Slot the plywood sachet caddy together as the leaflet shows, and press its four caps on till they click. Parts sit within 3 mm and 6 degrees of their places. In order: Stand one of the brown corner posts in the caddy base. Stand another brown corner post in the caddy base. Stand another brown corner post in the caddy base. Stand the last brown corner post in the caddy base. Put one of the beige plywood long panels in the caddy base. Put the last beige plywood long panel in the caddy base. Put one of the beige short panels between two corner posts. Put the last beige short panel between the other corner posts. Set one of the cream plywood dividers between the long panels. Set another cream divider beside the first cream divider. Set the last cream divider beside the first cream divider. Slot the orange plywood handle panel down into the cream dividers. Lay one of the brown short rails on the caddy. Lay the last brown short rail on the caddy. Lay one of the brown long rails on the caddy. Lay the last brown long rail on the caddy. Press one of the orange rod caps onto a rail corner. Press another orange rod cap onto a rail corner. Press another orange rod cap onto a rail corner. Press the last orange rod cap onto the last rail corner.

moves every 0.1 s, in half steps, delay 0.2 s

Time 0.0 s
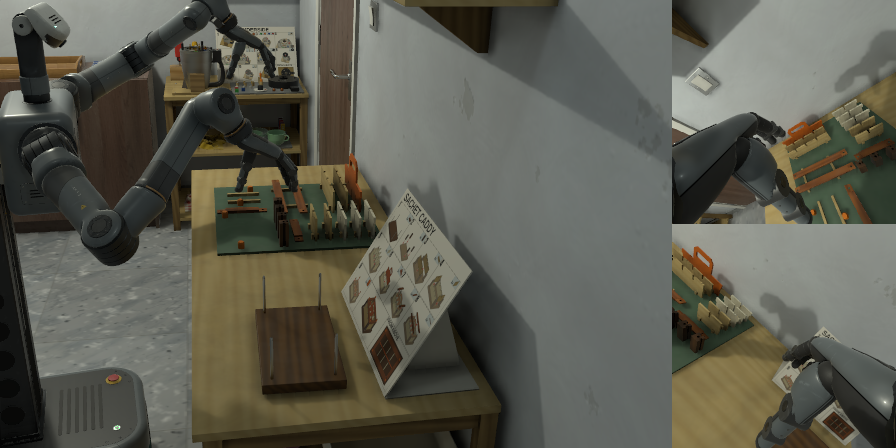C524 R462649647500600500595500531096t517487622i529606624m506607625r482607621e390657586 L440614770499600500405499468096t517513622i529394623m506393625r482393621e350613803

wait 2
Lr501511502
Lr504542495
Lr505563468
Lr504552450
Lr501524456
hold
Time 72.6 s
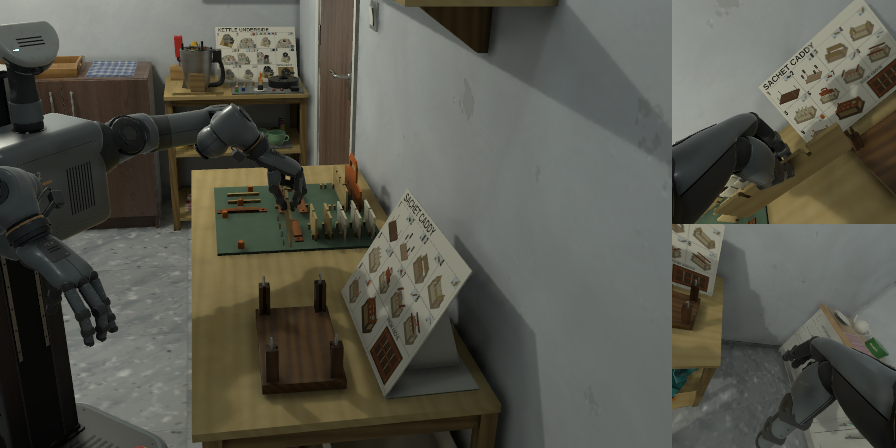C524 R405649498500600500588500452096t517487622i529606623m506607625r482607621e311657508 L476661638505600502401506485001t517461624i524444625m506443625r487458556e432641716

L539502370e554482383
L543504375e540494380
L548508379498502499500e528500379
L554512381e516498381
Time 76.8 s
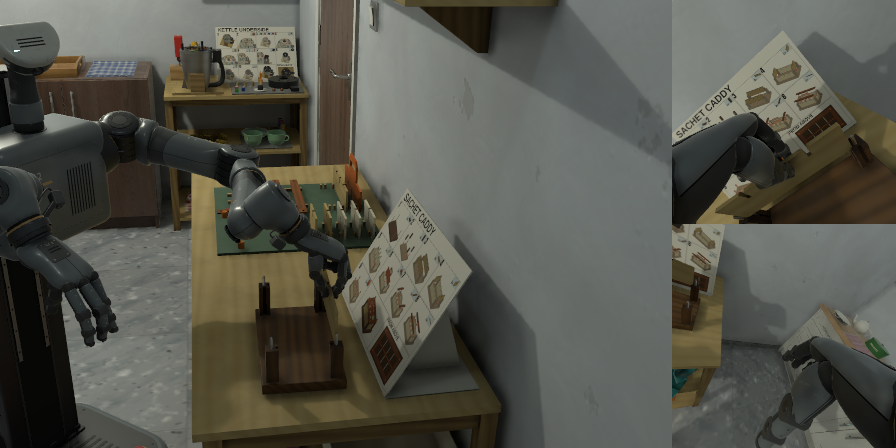C524 R405649498500600500588500452096t517487622i529606623m506607625r482607621e311657508 L501680579506600502402506483001t517462624i524444625m506444625r486457556e445644659

L498504499
L498510499
L498524499
L500538500
L500550500
L500554500
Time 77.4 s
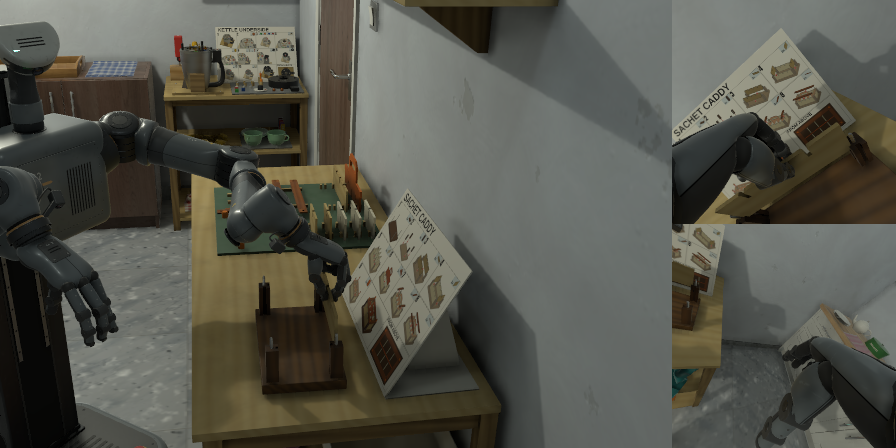C524 R405649498500600500588500452096t517487622i529606623m506607625r482607621e311657508 L500684578506600502402506483001t517462624i524444625m506444625r486457556e444646659

L500548500e497512503
L500538500
L499520502
L499510502
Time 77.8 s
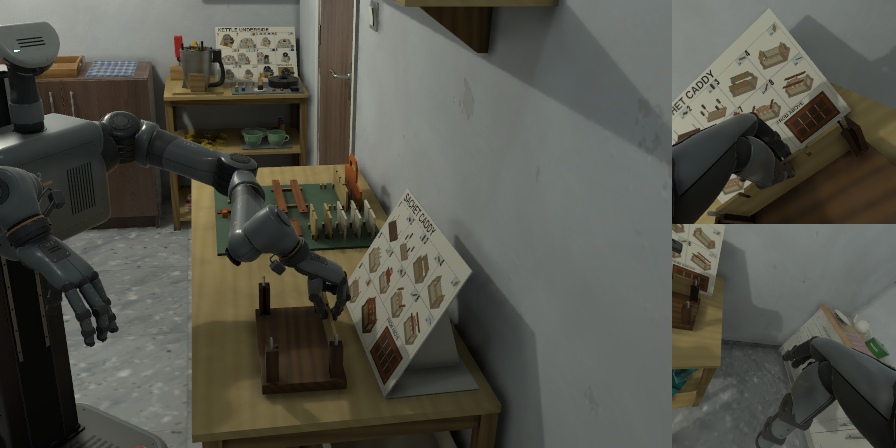C524 R405649498500600500588500452096t517487622i529606623m506607625r482607621e311657508 L501695578506600502402506483001t517462624i524444625m506444625r486457556e443650659

hold
L500502500
hold
hold
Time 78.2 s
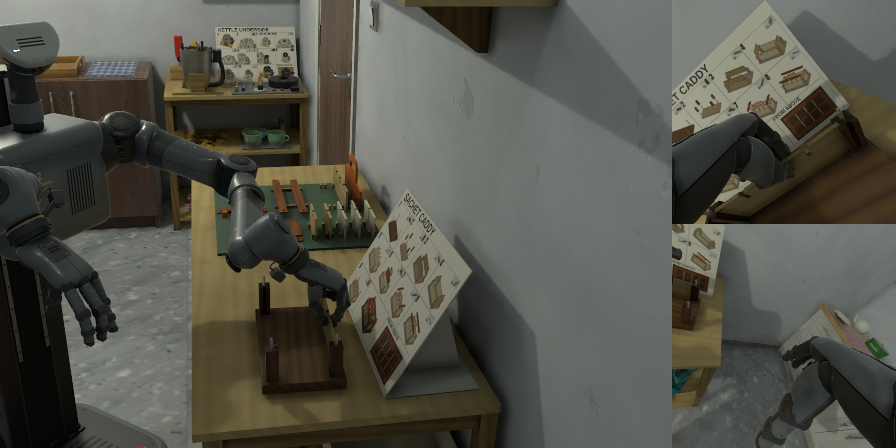C524 R404649498500600500588500452096t517487622i529606623m506607625r482607621e311657508 L500697578506600502402506483003t516463624i524444626m506443625r486457556e443650660

Lt501493498i500505498m500503499
Lt500499500i500501500m500501500
Lt500501500i500499500m500499500
Lt500502500i500498500m500498500
Lt500502500i500498500m500497500
Lt500502500i500497500m500497500
Lt500506500i501493500m500494500r500501504
Lt501505499i501494499m500496499r500501505
Li500497499r500501505
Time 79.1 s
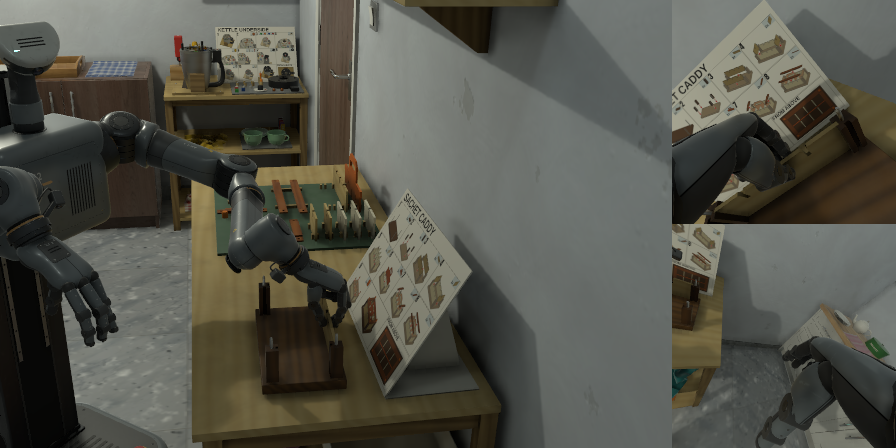C524 R405649498500600500588500452096t517487622i529606623m506607625r482607621e311657508 L500697578506600502402506483008t516465624i525441625m506440625r486457556e443650659

Lr500501505
Lr500501505
Lm500500501r500501504
hold
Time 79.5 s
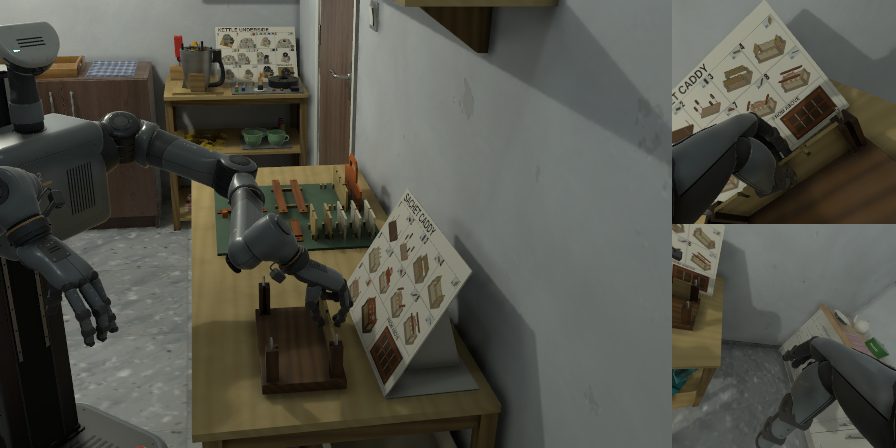C524 R405649498500600500588500452096t517487622i529606623m506607625r482607621e311657508 L500697578506600502402506483017t517470623i525437624m506436624r487459563e443650659

hold
L500492500
L500478500
L499468502
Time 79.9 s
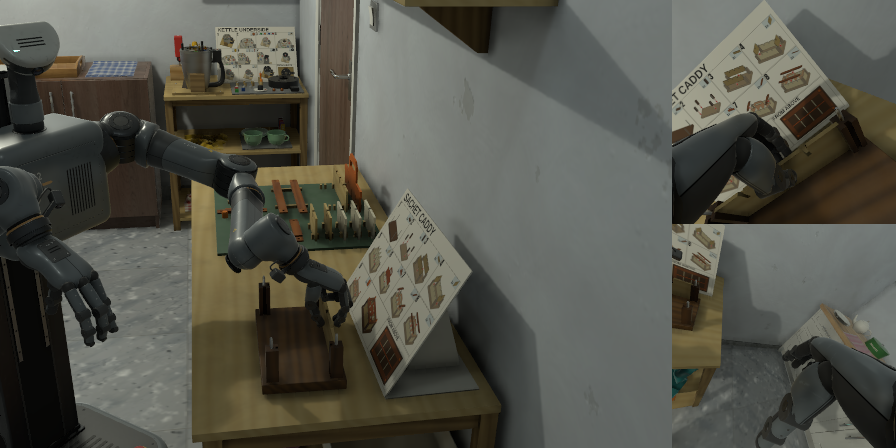C524 R405649498500600500588500452096t517487622i529606623m506607625r482607621e311657508 L500696578506600502402506483017t517470623i525437624m506436625r487460566e443650659

L499468502
L500476500
hold
hold
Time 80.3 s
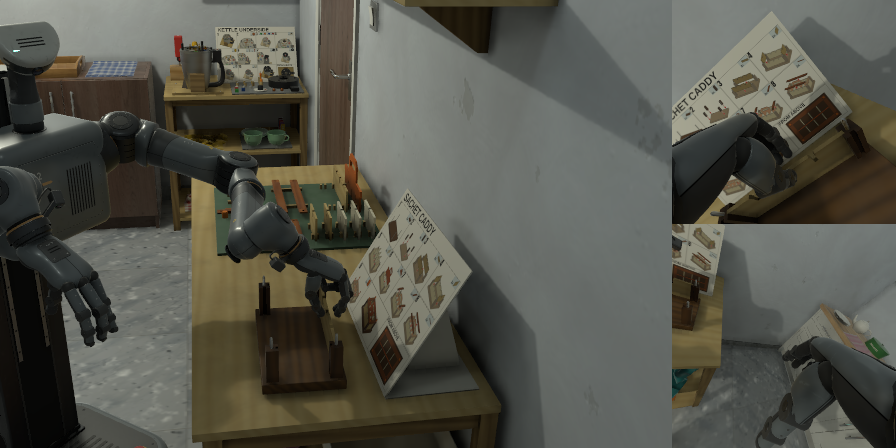C524 R405649498500600500588500452096t517487622i529606623m506607625r482607621e311657508 L501690579506600502402506483017t517470623i525437624m506436625r487460566e444648660

hold
Le496512499
Le490534492
Le481552487
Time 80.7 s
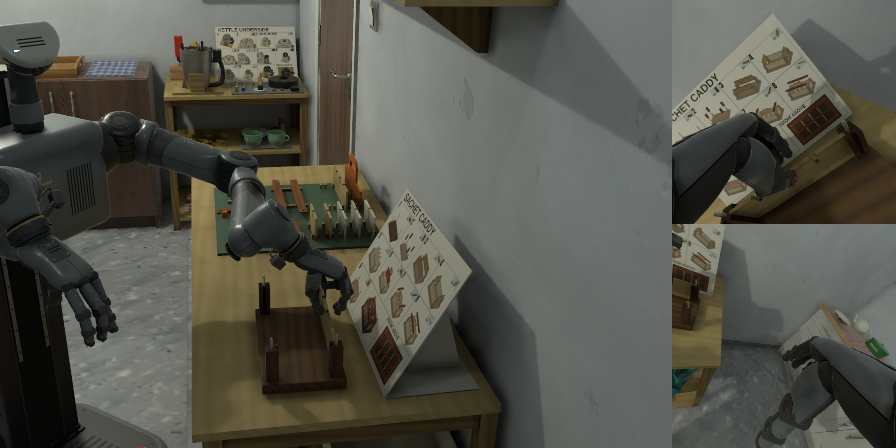C524 R405649498500600500588500452096t517487622i529606623m506607625r482607621e311657508 L501690578506600502402506483017t517470623i525437624m506436625r487460566e443649659

Le477556482
Le475552479
Le472550476
Le472542476
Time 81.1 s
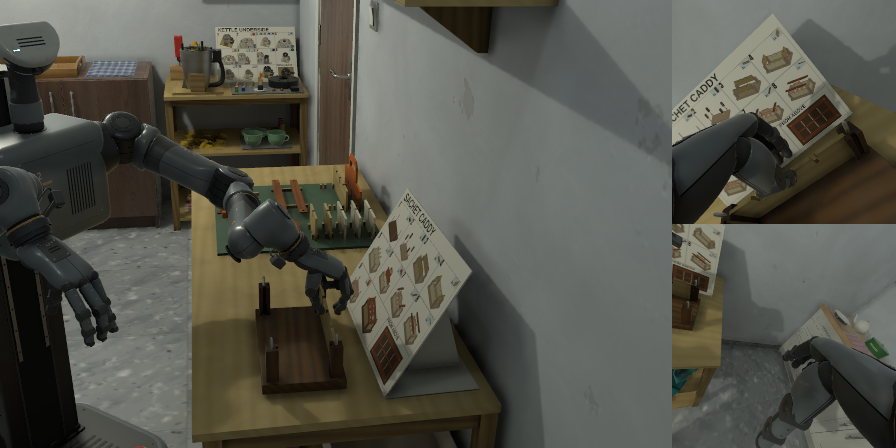C524 R405649498500600500588500452096t517487622i529606623m506607625r482607621e311657508 L501690578505600502402506483017t517470623i525437624m506436625r487460566e439660656

hold
hold
hold
L501482511
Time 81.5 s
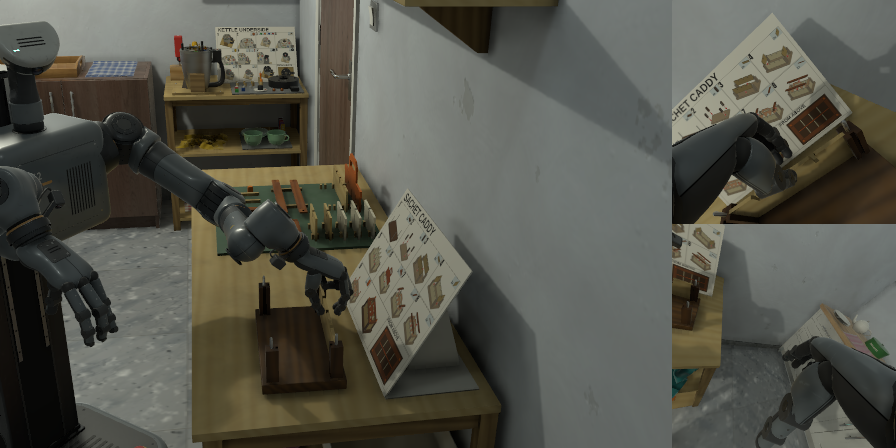C524 R405649498500600500588500452096t517487622i529606623m506607625r482607621e311657508 L500690578505600502402506483017t517470623i525437624m506436625r487460566e435665653

L500464525
L501458555
L501460585502500501500
L503468611506500502500
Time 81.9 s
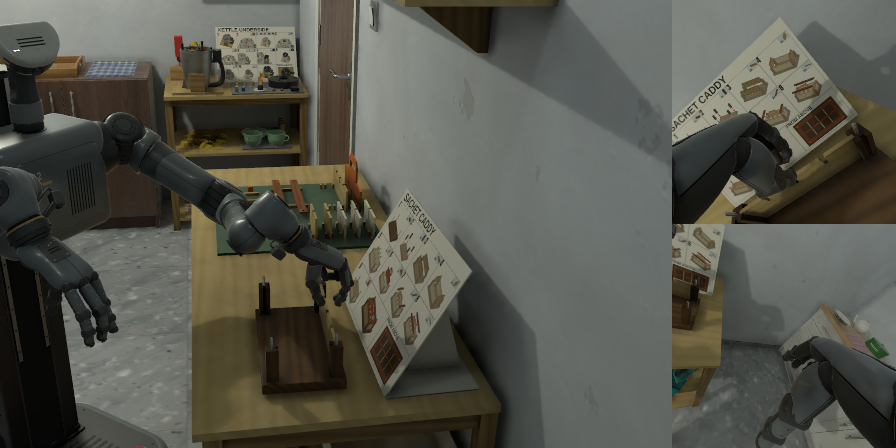C524 R404649497500600500588500452096t517487622i529606623m506607625r482607621e311657508 L501684584506600502402506483017t517470623i525437624m506436625r487460566e437665657

L505476626506498502500
L503482630506498502500
L503486632506500502500
L505492632508500503500e484504600
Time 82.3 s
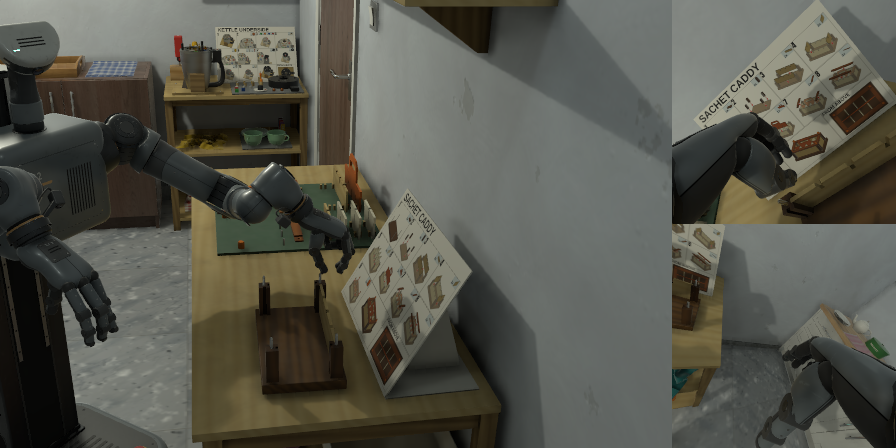C524 R405649498500600500588500452096t517487622i529606623m506607625r482607621e311657508 L501678610505600505402506482017t517470623i525437624m506436625r487460566e437669677

L505494632508498501500e478498598
L503496632508498501500e470498596
L503498630508498503500e463496591
L503500630508498503500
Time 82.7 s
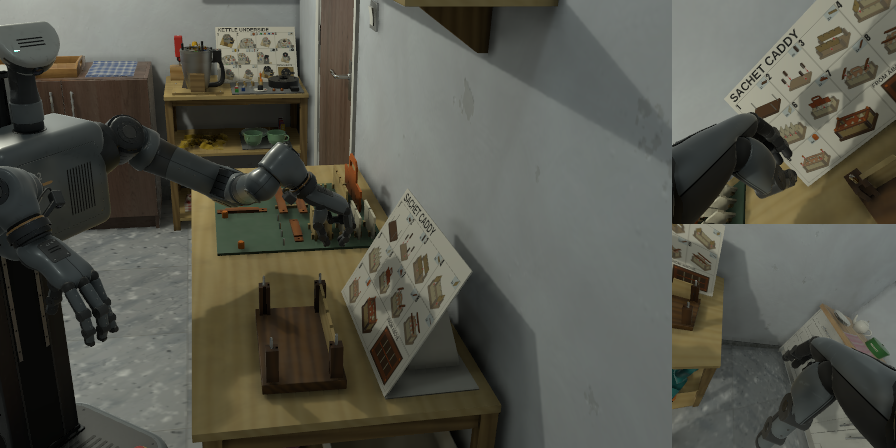C524 R405649498500600500588500452096t517487622i529606623m506607625r482607621e311657508 L502677639505599510402507482017t517470623i525437624m506436625r487460566e431670698

L503500630508500501500
L503502632510500501500
L503502630509498503500
L505504630508498503500
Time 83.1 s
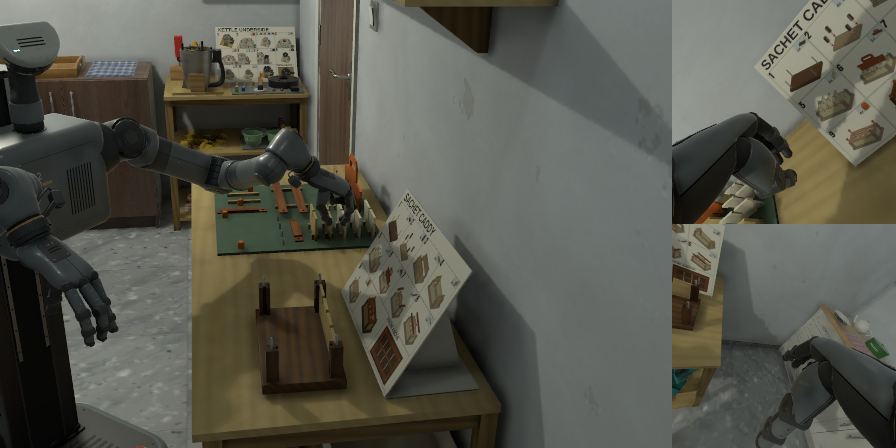C524 R405649498500600500588500452096t517487622i529606623m506607625r482607621e311657508 L502676667504599516402507483017t517470623i525437624m506436625r487460566e421668716

L505506630508498501500
L503506632508498501500
L503506632508498501500
L503508630508498501500e450492536
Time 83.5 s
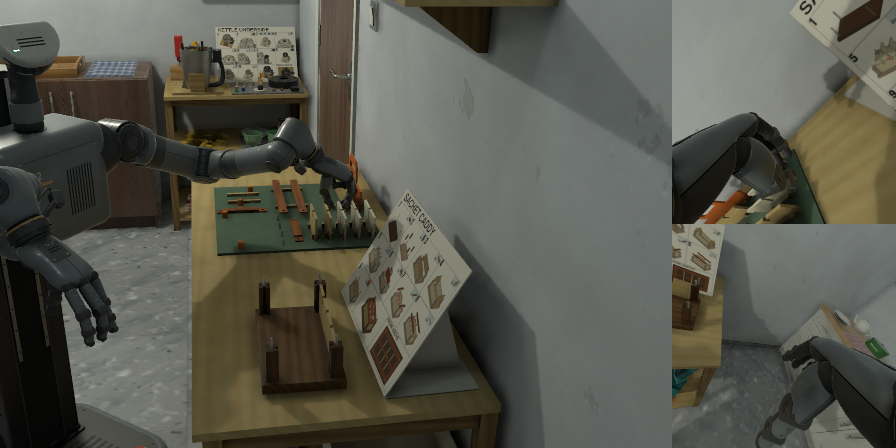C524 R405649498500600500588500452096t517487622i529606623m506607625r482607621e311657508 L503677696502598522402506482017t517470623i525437624m506436625r487460566e409667728

L503510630508498501500
L503510630508500501500
L501510629508500501500
L501512629508498501500
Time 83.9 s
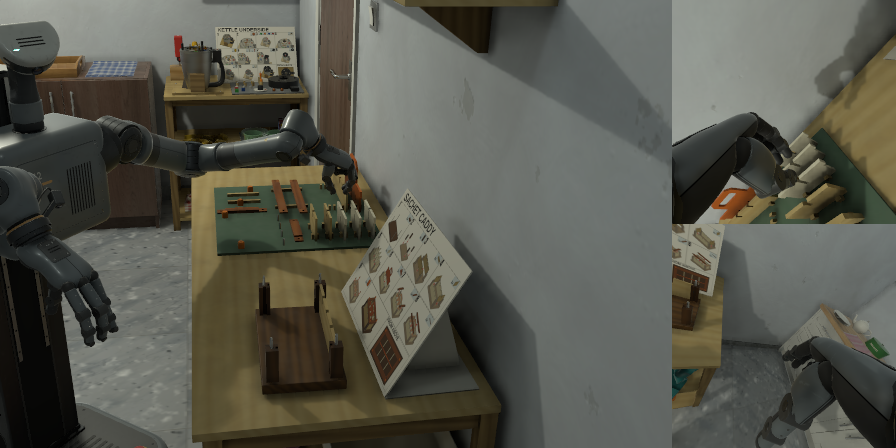C524 R405649498500600500588500452096t517487622i529606623m506607625r482607621e311657509 L504679724501596527402507482017t517470623i525437624m506436625r487460566e399666735

L503512630508498501500
L503514630506500500500
L504516628506500500500e492484512
L502520627506498500500e499480510
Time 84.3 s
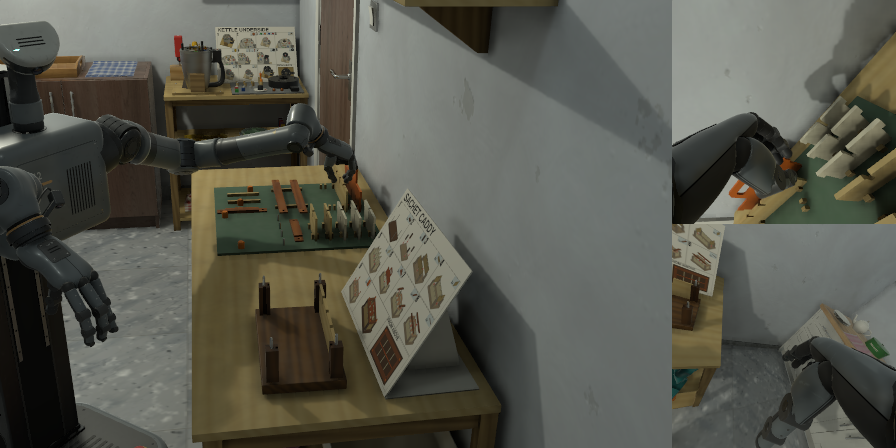C524 R405649498500600500588500452096t517487622i529606623m506607625r482607621e311657509 L505682753501595531402507482017t517470623i525437624m506436625r487460566e395665737

L503522623506498500500
L502526608
L503532585
L503534549
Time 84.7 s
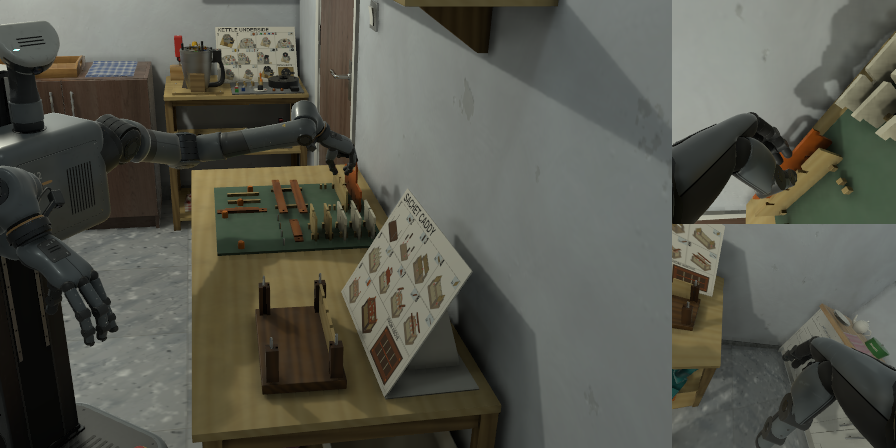C524 R405649498500600500588500452096t517487622i529606623m506607625r482607621e311657509 L505686779500594535402507481017t517470623i525437624m506436625r487460566e396661738

L503530518
L501522503
L501512498
L501508498
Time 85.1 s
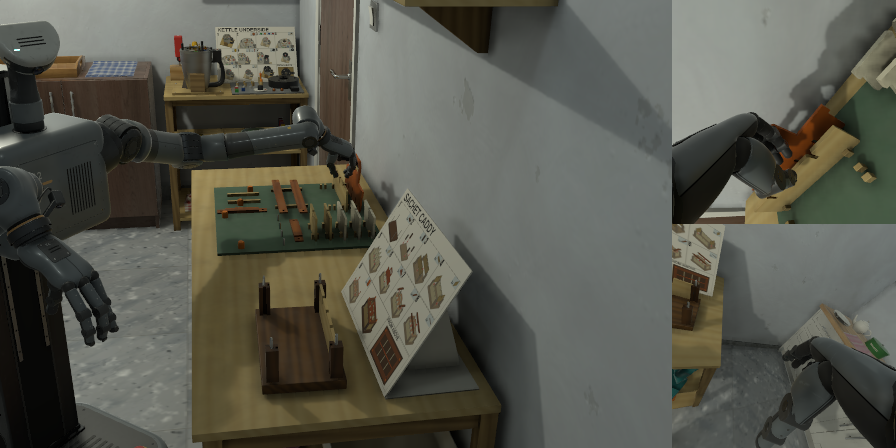C524 R405649498500600500588500452096t517487622i529606623m506607625r482607621e311657509 L505693786500594535402507481017t517470623i525437624m506436625r487460566e398661738

hold
hold
hold
L499514504500502500500
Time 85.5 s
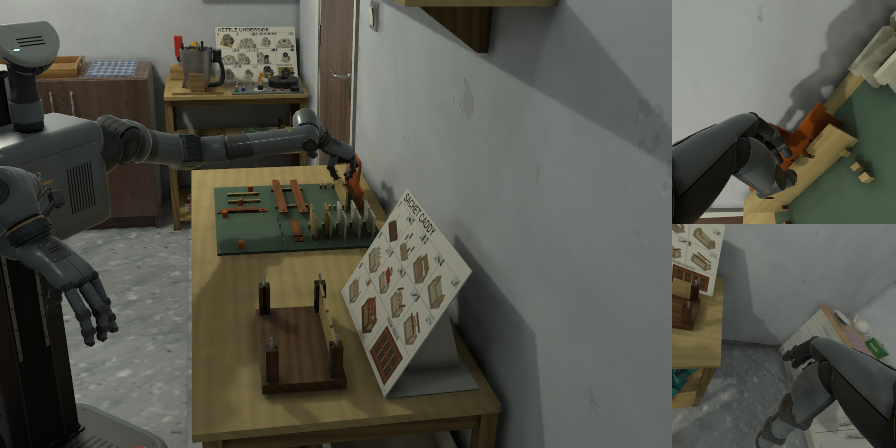C524 R405649498500600500588500452096t517487622i529606623m506607625r482607621e311657509 L505694786500594535402507481017t517470623i525437624m506436625r487460566e398662737

L499530508
L499532510
L499524508
L498514506
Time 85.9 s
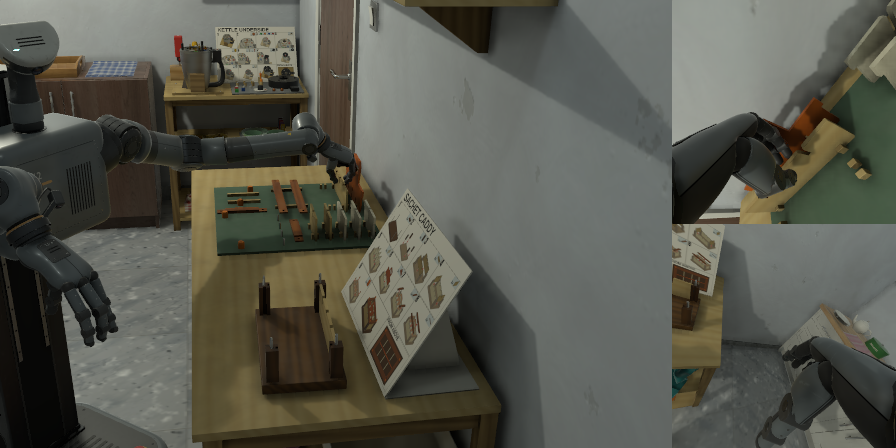C524 R405649498500600500588500452096t517487622i529606623m506607625r482607621e311657509 L505698787500594535402507482017t517470623i525437624m506436625r487460566e398663737

hold
hold
L502502501
hold
hold
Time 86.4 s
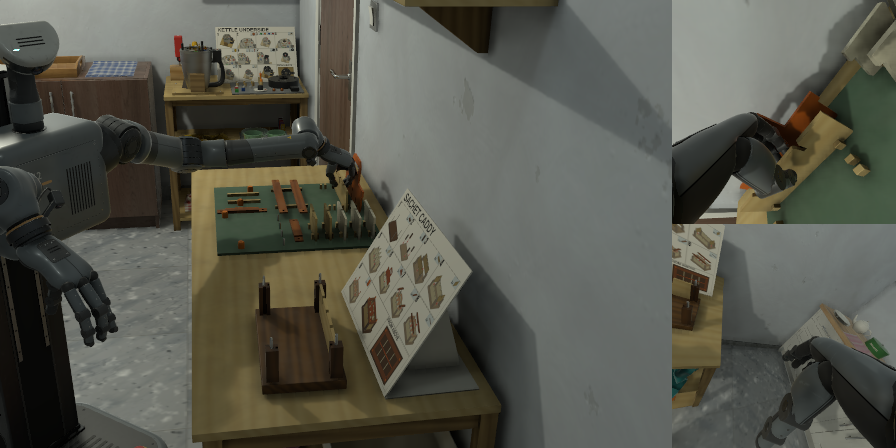C524 R404649498500600500588500452096t517487622i529606623m506607625r482607621e311657509 L505700788501594535402507482016t517470623i525437624m506437625r487460566e398663736

Lt500498500i500502500m500503500
Lt500496500i500504500m500505500
Li500504500m500506500
Lt500496500i500505500m500506500
Lt500496500i500505500m500506500
Li500505500m500506499
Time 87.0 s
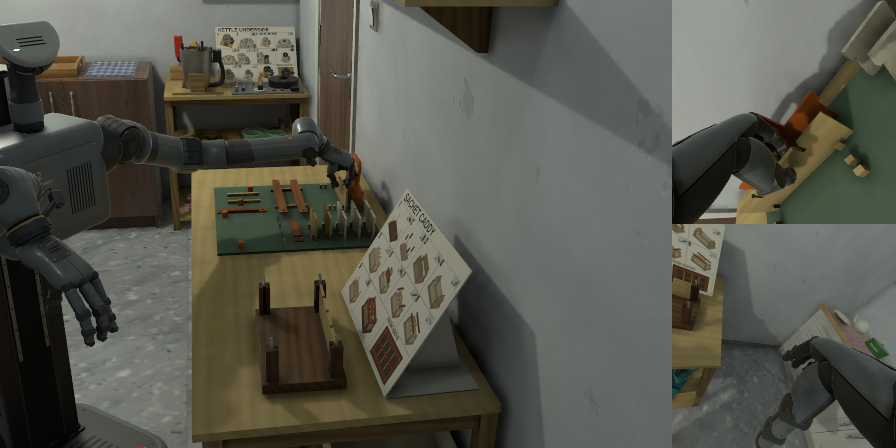C524 R405649498500600500588500452096t517487622i529606623m506607625r482607621e311657509 L505700788500594535402507482008t517466623i525440625m506442625r487460566e398663736

Lt500501500i500505500m500501499
Lt500498500i500501500m500502499
Lt500493498i500501499m500504498r500500499
Lt501487496i500503498m500506498r500500497
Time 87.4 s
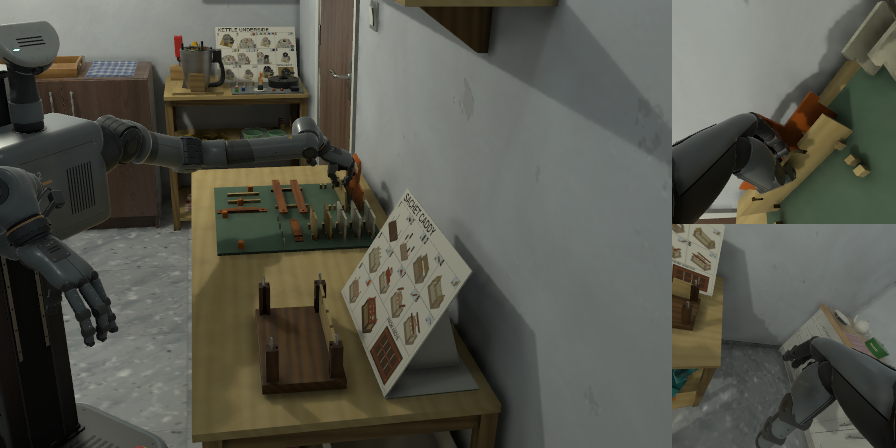C524 R405649498500600500588500452096t517487622i529606623m506607625r482607621e311657509 L505700788500594535402507482004t517466624i524446625m506446625r487460566e398663736

L500498500t501486495i500505498m500507497
L500488500r500500497
L498472499i500506498m500508496r500500497
L498452499t502488496
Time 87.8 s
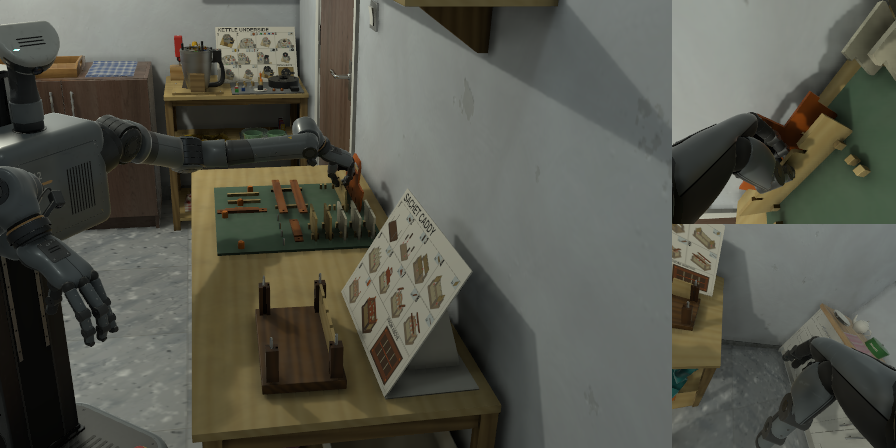C524 R405649498500600500588500452096t517487622i529606623m506607625r482607621e311657509 L505700788500594535402507482001t517464623i524445624m506446625r487460564e398663737

L497436495500502500500r500500497
L486422472500510500500
L472414444500522500500r500499497
L459422419499534502500
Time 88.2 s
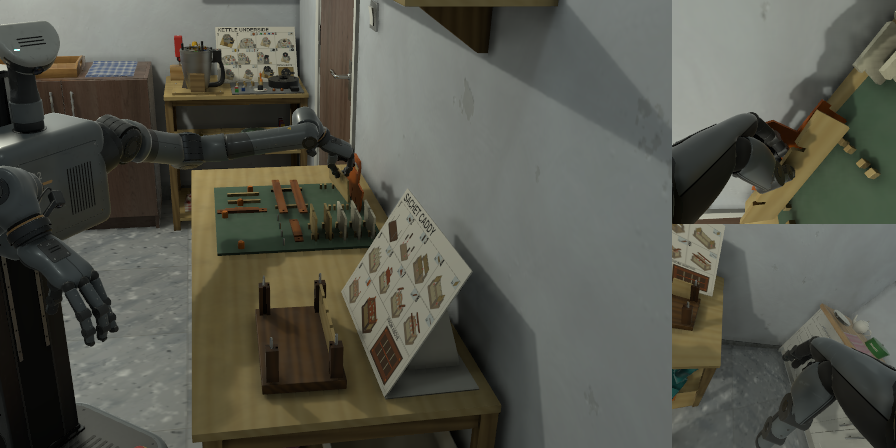C524 R405649498500600500588500452096t517487622i529606623m506607625r482607621e311657509 L505689787501594535402507483001t517464623i524445624m506447625r487460560e396660739

L453434400499542502500
L452450389500548500500r500499499
L452462383499554502500e451512507
L455470382499556502500e460508506
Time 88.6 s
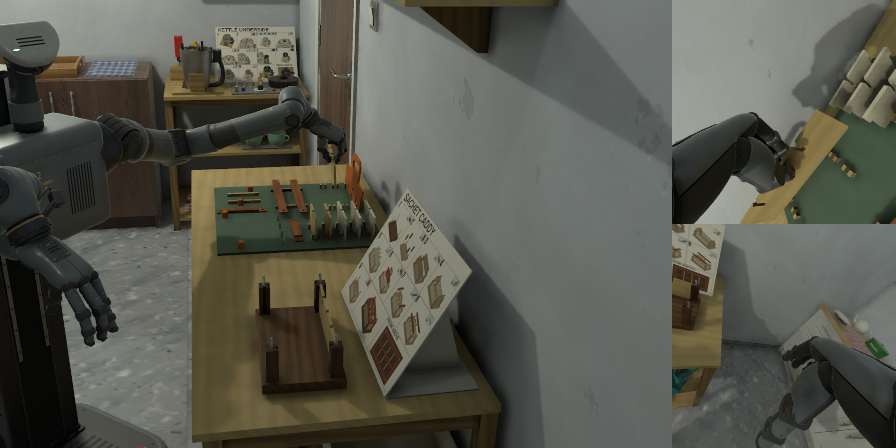C524 R405649498500600500588500452096t517487622i529606623m506607625r482607621e311657508 L496673768510594534401507510001t517464623i524445624m506447625r487459558e385662742

L457474382499558502500
L460478386499560502500
L463484389499560502500
L467486390499560502500
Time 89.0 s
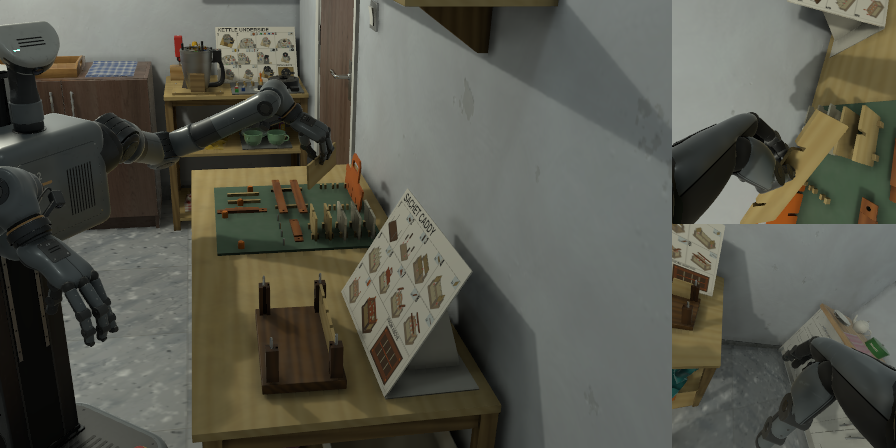C524 R405649498500600500588500452096t517487622i529606623m506607625r482607621e311657508 L487667743523593528413506550001t517464623i524445624m506447625r487458557e378664743

L470488393497560501500
L472488394497560501500
L474490394500560500500
L476492395500560500500
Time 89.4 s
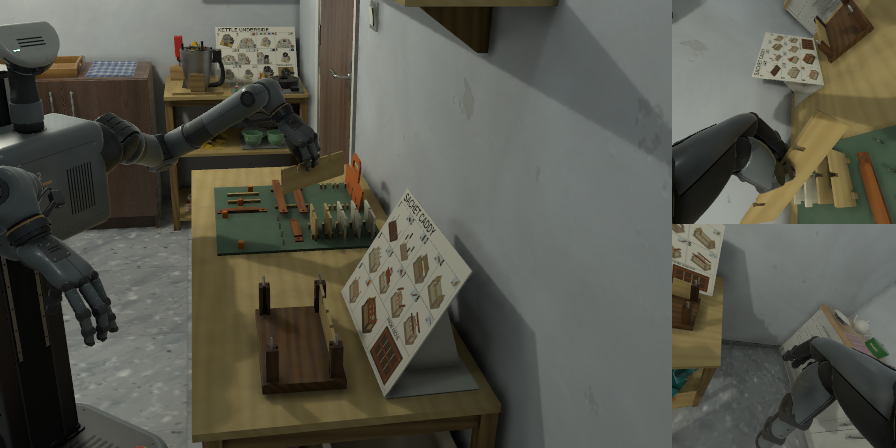C524 R405649498500600500588500452096t517487622i529606623m506607625r482607621e311657508 L481664719532594516443505582001t517464623i524445624m506447625r487458557e379665742

L478492396499560502500e534488499
L480494396499560502500e541484497
L480494396498560499500e549484493
L482494395498560499500
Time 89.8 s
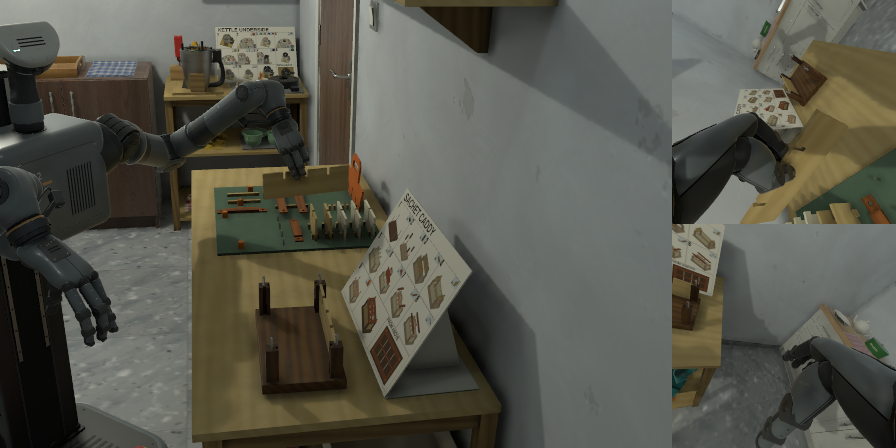C524 R405649498500600500588500452096t517487622i529606623m506607625r482607621e311657508 L475662694535594500489504599001t517464623i524445624m506447625r487458557e387663741

L484494396500558500500
L485496394500558500500
L486498390498560499500t501487496m500506498r500499499
L488498389498560499500
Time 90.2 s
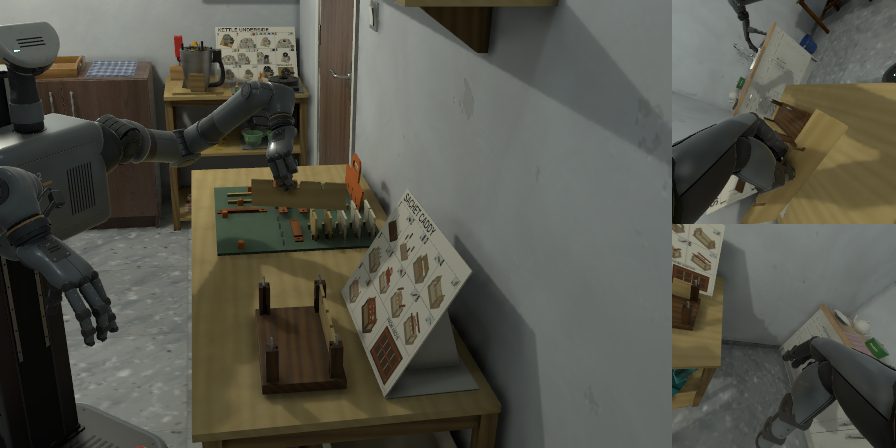C524 R405649498500600500588500452096t517487622i529606623m506607625r482607621e311657508 L471661674533594487527504596001t517464623i524445624m506447625r487458557e400657738

L489498387498558499500
L491498381498558499500
L492500377498558499500
L495500374498558499500
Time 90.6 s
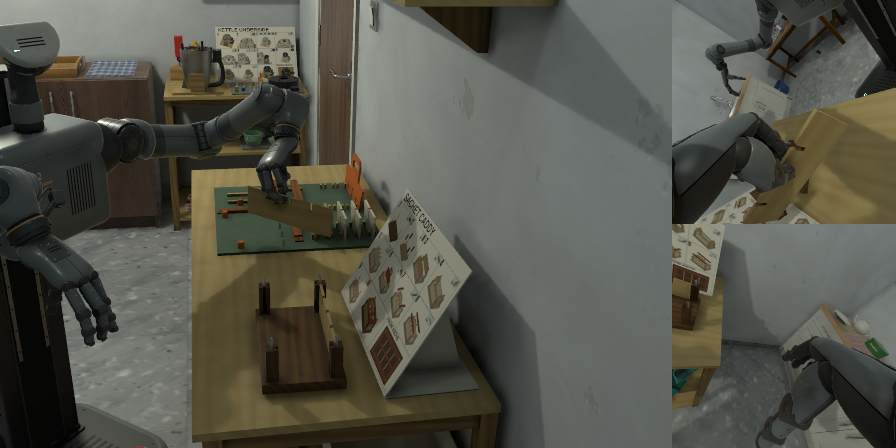C524 R405649498500600500588500452096t517487622i529606623m506607625r482607621e311657508 L468661649524594474566504575001t517463623i524445624m506447626r486457556e418649729

L497502368500556500500
L498504367501554498500
L498506367499550497500
L499510369499544497500e548476368
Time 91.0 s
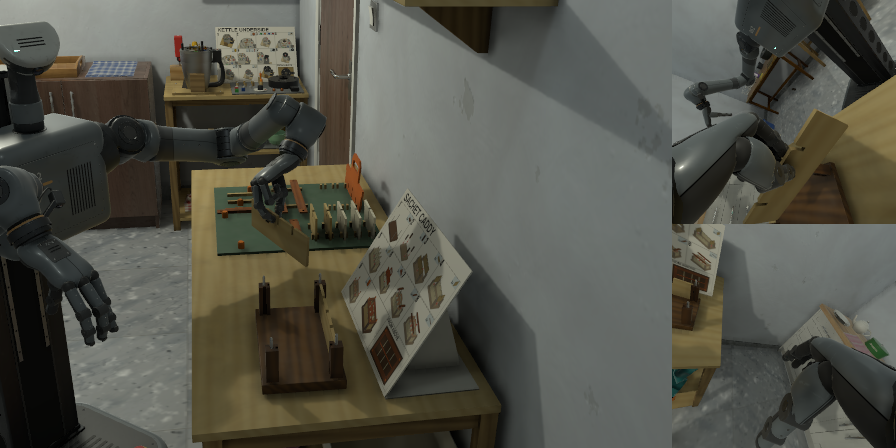C524 R405649498500600500588500452096t517487622i529606623m506607625r482607621e311657508 L467662622510594467591505541001t517463623i524445624m506447626r486457556e438651703

L502514374498536499500e533460382
L505516396498520499500e519466405
L505520422e507482433
L504524455
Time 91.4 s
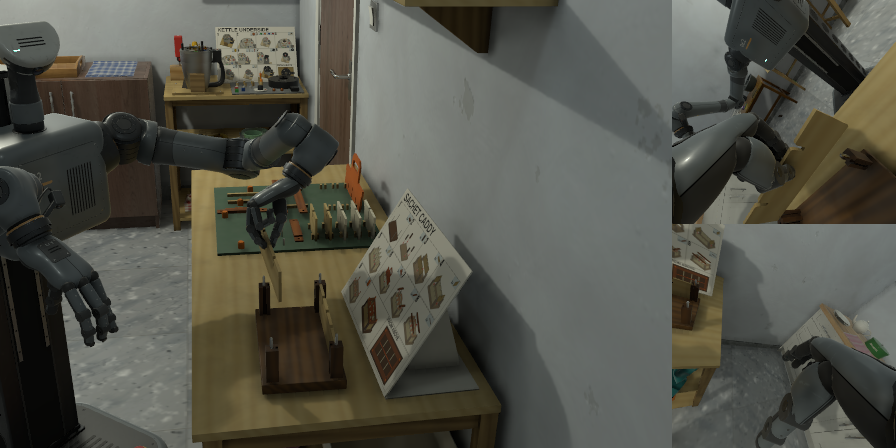C524 R405649498500600500588500452096t517487622i529606623m506607625r482607621e311657508 L467665594499594465599505511001t517463623i524445624m506447626r486457556e446645676

L504526482
L503520497t501488496m500507496
L502514501
L500510500
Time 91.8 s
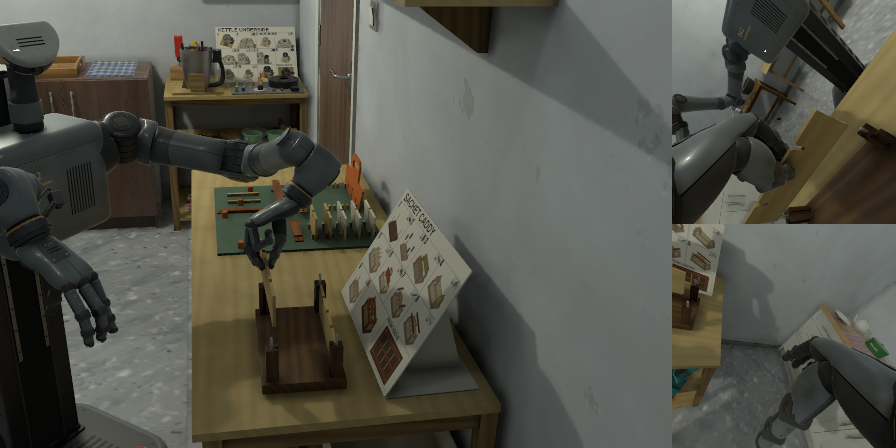C524 R405649498500600500588500452096t517487622i529606623m506607625r482607621e311657509 L468670585500594465599504511001t517463623i524445624m506447626r486457556e445645671

L500506500
hold
L499500502
hold
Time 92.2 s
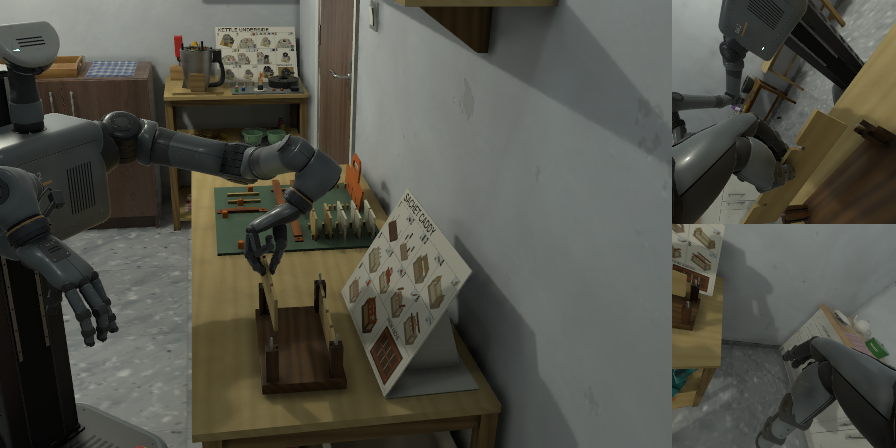C524 R405649498500600500588500452096t517487622i529606623m506607625r482607621e311657508 L468672585500594465599504511001t517463623i524445624m506447625r486457556e445646671

hold
hold
L500504500498504499500
L499508502498508499500
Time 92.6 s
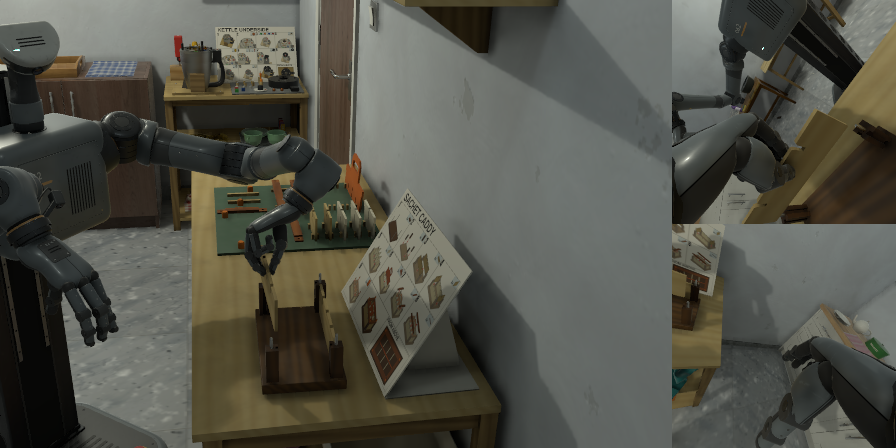C524 R405649498500600500588500452096t517487622i529606623m506607625r482607621e311657508 L468672586500593465599504511001t517463623i524445624m506447625r486457556e445646672

L499512502498508499500
L499516502499508497500
L499520502
L497522501
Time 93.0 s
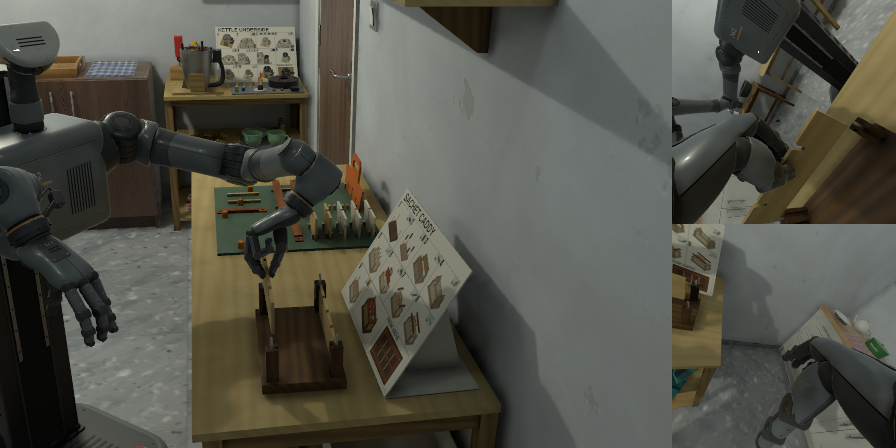C524 R405649498500600500588500452096t517487622i529606623m506607625r482607621e311657508 L468675586499593463600503505001t517463623i524445624m506447625r486457556e445647671

L497520501
L500514500
hold
L500502500
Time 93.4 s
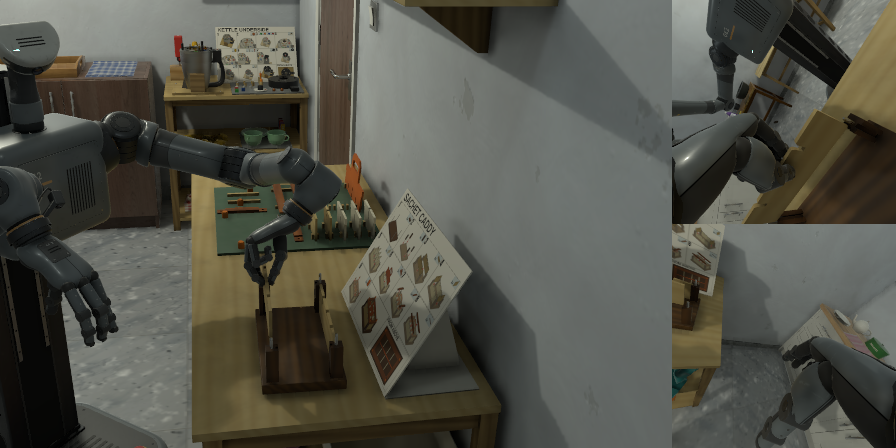C524 R405649498500600500588500452096t517487622i529606623m506607625r482607621e311657508 L468679586499593463600503505001t517463623i524445624m506447625r486457556e445649671

hold
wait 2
L500500500
L500502500
L500504500
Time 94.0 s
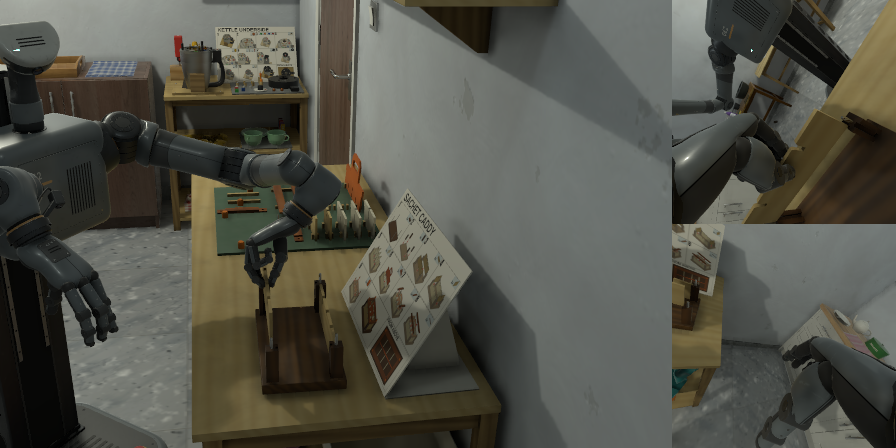C524 R405649498500600500588500452096t517487622i529606623m506607625r482607621e311657508 L468679586499593463600503505001t517463623i524445624m506447625r486457556e445649671

L500506500499500502500
L500506500
L500504500
hold
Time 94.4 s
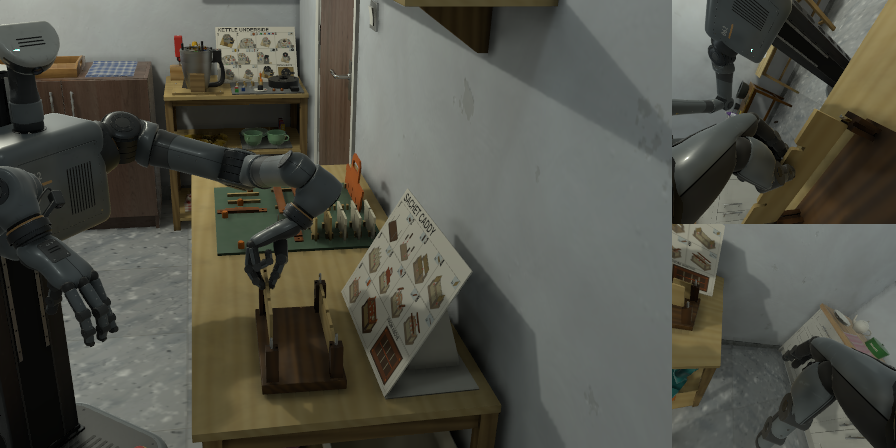C524 R405649498500600500588500452096t517487622i529606623m506607625r482607621e311657508 L468680586498593463600504505001t517463623i524445624m506447625r486457556e444650671

hold
hold
L498504499
L498512499
L498526499
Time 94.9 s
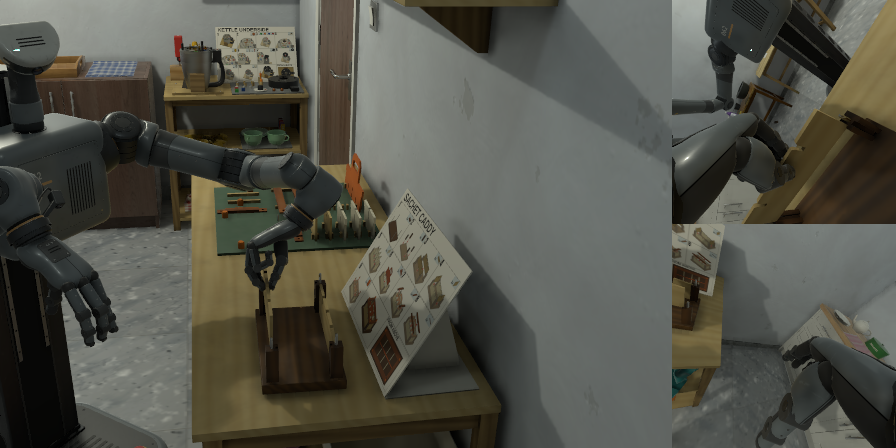C524 R405649498500600500588500452096t517487622i529606623m506607625r482607621e311657508 L468681586498593463600504505001t517463623i524445624m506447625r486457556e444650671

L500538500
L500548500
L502554501
L500548500
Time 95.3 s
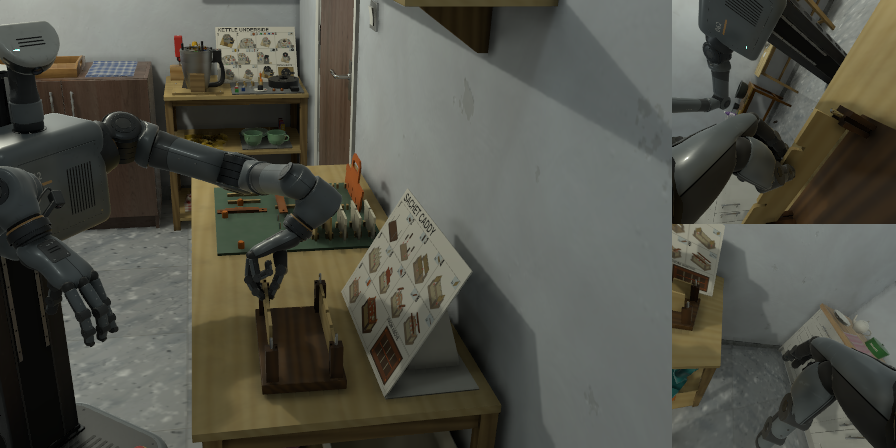C524 R405649498500600500588500452096t517487622i529606623m506607625r482607621e311657508 L468689586498593463600504505001t517463623i524445624m506447625r486457556e443653671

L500536500
L500522500e499502502
L500510500
hold
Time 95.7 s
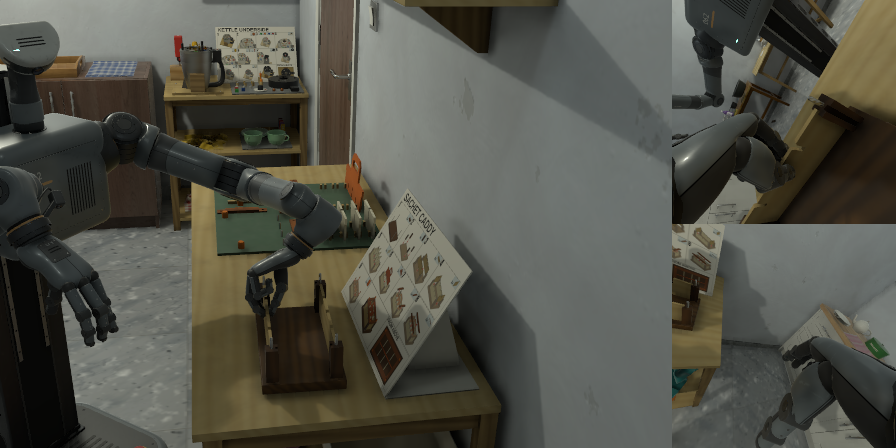C524 R405649498500600500588500452096t517487622i529606623m506607625r482607621e311657508 L468697586498593463600504505001t517463623i524445624m506447625r486457556e442656671

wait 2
Lt500494498i500503499m500503498
Lt500501500i500501500m500501500
Li500499500m500499500
Lt500501500i500498500m500498500
Lt500501500i500497500m500497500
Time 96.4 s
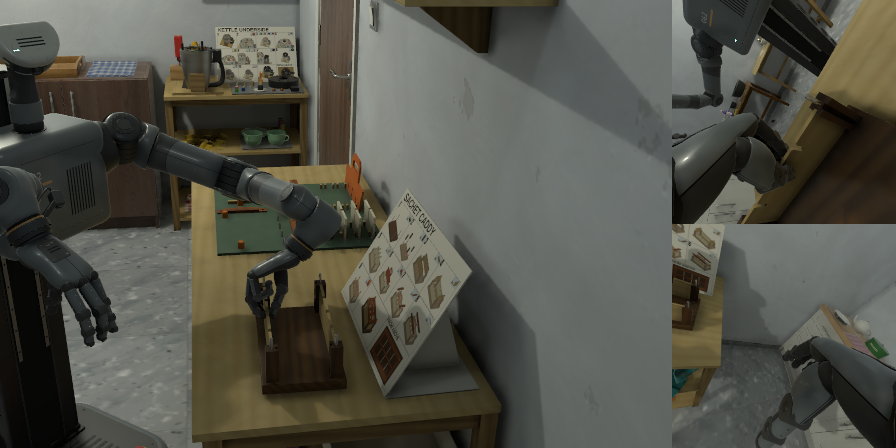C524 R405649498500600500588500452096t517487622i529606623m506607625r482607621e311657508 L468697586498593463600504505004t517465624i524445625m506446625r486457556e443656671

Lt500502500i500497500m500497500
Lt500506500i501494500m500492500r500502504
Lt500504500r500503506
Lt500502500m500495499r500503507
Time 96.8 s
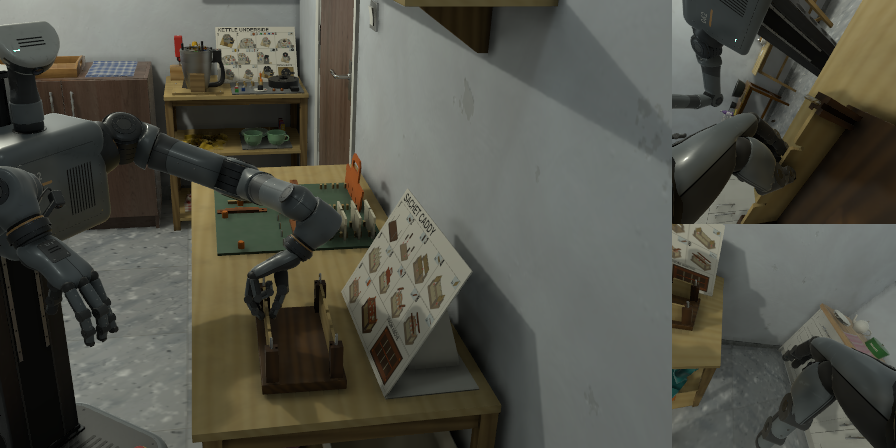C524 R405649498500600500588500452096t517487622i529606623m506607625r482607621e311657508 L468697586498593463600504505010t517468624i525441625m506442625r486457557e443656671

Lr500501506
Lr500500504
hold
L500492500r500500501
